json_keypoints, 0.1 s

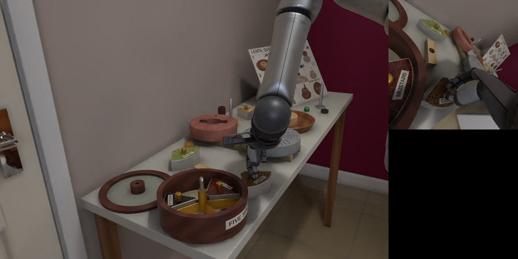R 379 -220 45, 0 0 -100, 54 -84 0, 7, tips 13 30 105, 20 50 105, 6 49 106, -8 34 54. Base. Camera 130 413 418, 51 -78 -36, -85 -53 -5
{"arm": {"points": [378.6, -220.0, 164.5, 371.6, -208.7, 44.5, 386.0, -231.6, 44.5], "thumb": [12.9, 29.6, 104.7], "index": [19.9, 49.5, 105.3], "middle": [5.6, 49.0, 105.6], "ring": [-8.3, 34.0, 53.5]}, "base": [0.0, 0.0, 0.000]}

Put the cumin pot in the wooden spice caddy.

{"arm": {"points": [379.0, -220.3, 173.7, 373.9, -212.0, 53.7, 384.6, -228.9, 53.8], "thumb": [13.7, 38.5, 102.0], "index": [19.1, 44.3, 104.5], "middle": [5.4, 44.6, 103.7], "ring": [-8.3, 33.9, 52.4]}}
